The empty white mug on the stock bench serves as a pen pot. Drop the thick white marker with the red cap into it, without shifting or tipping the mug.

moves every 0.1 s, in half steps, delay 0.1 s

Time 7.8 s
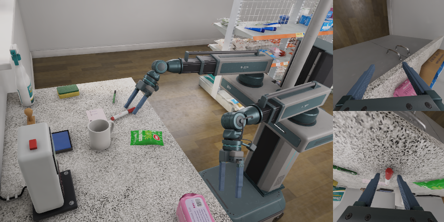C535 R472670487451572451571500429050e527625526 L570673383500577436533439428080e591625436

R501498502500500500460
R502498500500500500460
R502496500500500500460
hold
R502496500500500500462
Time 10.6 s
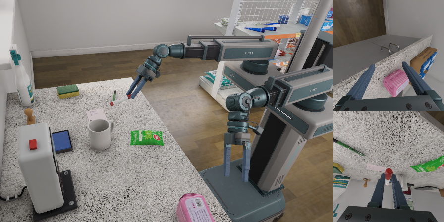C535 R472648487450571450571500429019e528603526 L570651383500575434533438429080e592603437

R502446500e500454500 L502448500e500454500
R502454500e497456497 L502454500e499456496
R502466500e497464497 L502468500e499464494
L502484500
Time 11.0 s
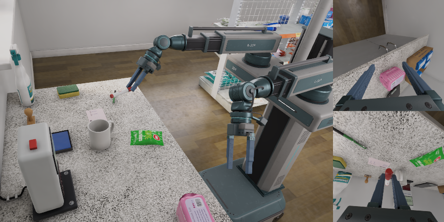C535 R472639487451572451571500429019e527593526 L570642383500576435533439428080e591593436

hold
hold
hold
hold
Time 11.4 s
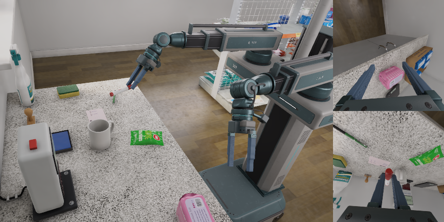C535 R472638487451572451571500429019e527593526 L570641383500576436533439428080e591593436

R499494487509488513500
R496490474521474525500
R493486459530462536500
R489482450536456546500
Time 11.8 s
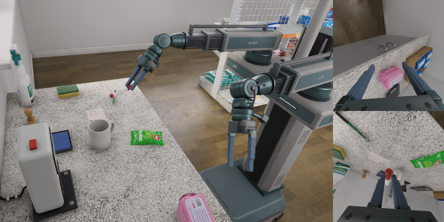C535 R471637482448570452580520443019e528593521 L570641383500576436533439428080e591593436

R488478446543450553500
R487472441548448559500
R488470439552448560500
R488468439555450561500
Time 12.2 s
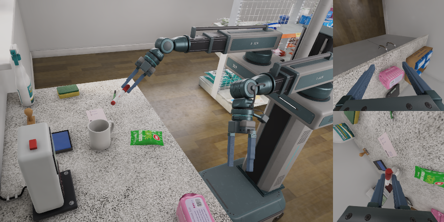C535 R468633471439564453578560481019e529593513 L570641383500576436533439428080e591593436

R487468441557452561500
R487466443560456560500
R485468443563458556500
R487470443565460555500
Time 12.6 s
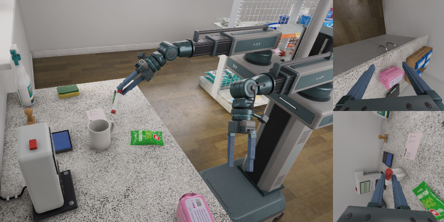C535 R465627457428554457537583542019e532593498 L570641383500576436533439428080e591593436

R487472443570462552500
R486474445572464550500
R484478445573466546500
R484482447572468542500
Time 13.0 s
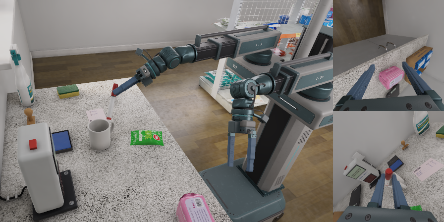C535 R462623447421547462497560580019e532593488 L570641383500576436533439428080e591593436

R486486454568472535500
R488490462559478528500
R493492470546482521500
R495494476536486515500
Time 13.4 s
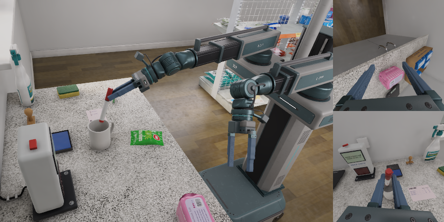C535 R459621436416544468470510595019e531593473 L570641383500576436533439428080e591593436

R496496489521492507500
hold
hold
hold
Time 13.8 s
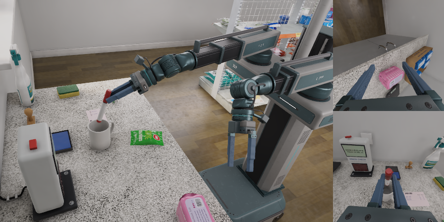C535 R458621434416544469466501594019e530593471 L570641383500576436533439428080e592593436

R494520501505502489500
R484546496510502476500
R477560494512500468500
R477562494513500464500
R479560493513500464500
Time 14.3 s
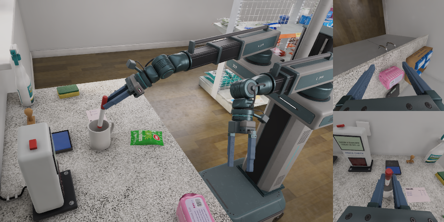C535 R455629434422557473467500594019e523593468 L570641383500577436533439428080e591593436

R481556491513500464500
R481548493510500467500
R482538496509500471500
R486526497508500477500
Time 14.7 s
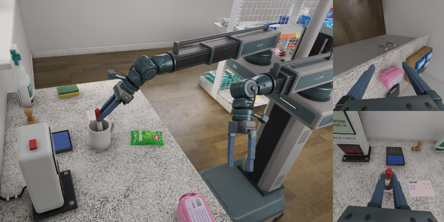C535 R450642432441578479467500594019e505593461 L570641383500577436533439428080e592593436

R492518498506500483517
R496508499
hold
R501496502500500500500
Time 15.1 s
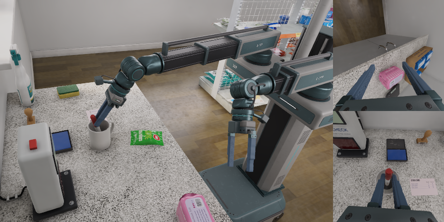C535 R448646431450585482467500594019e499593458 L570641383500576436533439428080e592593436

hold
hold
hold
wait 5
R505486503498500508500
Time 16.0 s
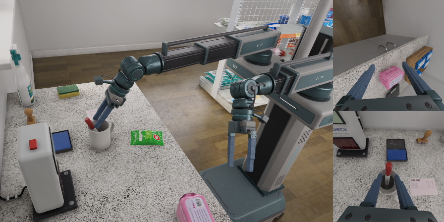C535 R448646431450585482467500594036e499593458 L570641383500576436533439428080e592593436

R513474505494500517540
R528462511491500522540
R541454516490500526540
R557452520491500529540
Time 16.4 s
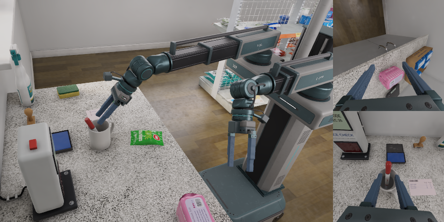C535 R451641432440577478467500594037e507593462 L570641383500576436533439428080e592593436

R566454524492500525536
R562466523494500517500
R551480518496500509500
R528490511
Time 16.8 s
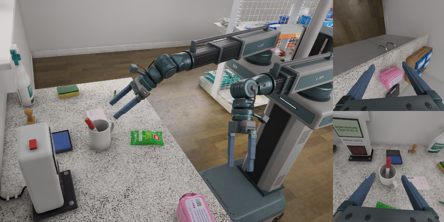C535 R464634437428565474466500594080e527593469 L570641383500576436533439428080e592593436

R511494505500500502500
hold
hold
hold
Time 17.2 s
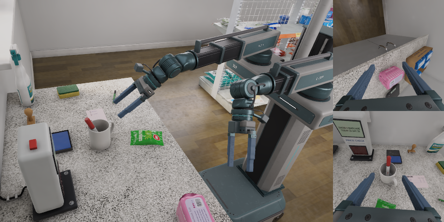C535 R466633437428564474466500594080e531593471 L570641383500576436533439428080e591593436

hold
hold
hold
hold
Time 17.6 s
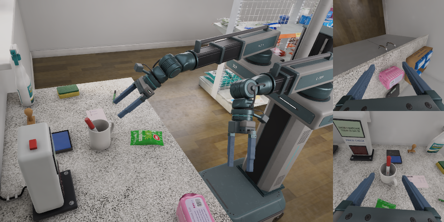C535 R466633438428564474466500594080e531593471 L570641383500576436533439428080e591593436

hold
hold
hold
hold
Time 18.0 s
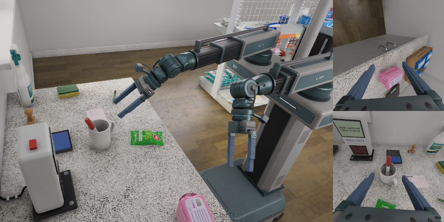C535 R466633438428564474466500594080e531593471 L570641383500576436533439428080e591593436

done
